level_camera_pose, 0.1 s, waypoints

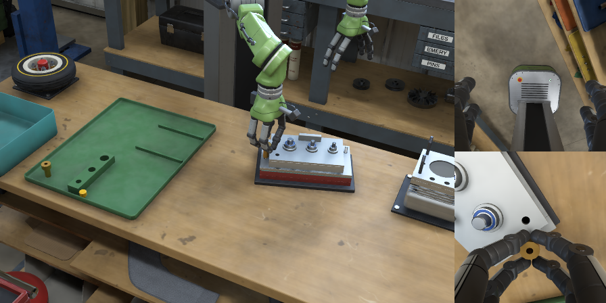R 117 890 1235, 0 100 0, -65 0 -76, 0, tips 19 -7 147, 18 8 147, -18 9 146, -18 -7 147. L 388 849 1629, 0 100 0, -84 0 -54, 126, tips 18 74 147, 18 -74 147, -18 -74 147, -18 74 147. Base. Camera 984, 1 60 80, 100 -2 0
R529722559500600500435500424000t500500500i500500500m500500500r500500500 L597712657500600500416500446126t500500500i500500500m500500500r500500500 B500500500

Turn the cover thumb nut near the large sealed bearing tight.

R529722559500600500406500467000t500505498i500494498m500493498r500506498 B501500500
